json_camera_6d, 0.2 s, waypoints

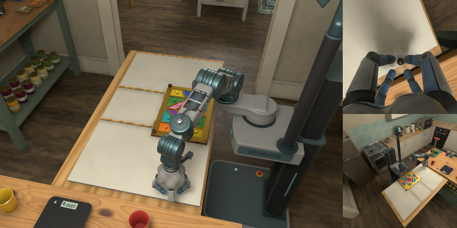R 0 294 1121, 0 72 70, -1 70 -72, 37, tips 0 -28 158, 28 0 157, 0 28 158, -28 0 158. Base. Camera 1894, 0 -72 -70
{"arm": {"position": [0.000, 0.294, 1.121], "rotation": [1.000, 0.008, -0.011, -0.014, 0.696, -0.718], "gripper": 0.037, "thumb": [0.000, -0.028, 0.158], "index": [0.028, 0.000, 0.157], "middle": [0.000, 0.028, 0.158], "ring": [-0.028, 0.000, 0.158]}, "base": [0.000, 0.000, 0.000]}

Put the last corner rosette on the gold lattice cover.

{"arm": {"position": [0.001, 0.302, 1.129], "rotation": [1.000, 0.009, -0.011, -0.015, 0.695, -0.718], "gripper": 0.029, "thumb": [0.000, -0.023, 0.157], "index": [0.024, 0.000, 0.157], "middle": [0.000, 0.022, 0.158], "ring": [-0.023, 0.000, 0.158]}, "base": [0.000, 0.000, 0.000]}
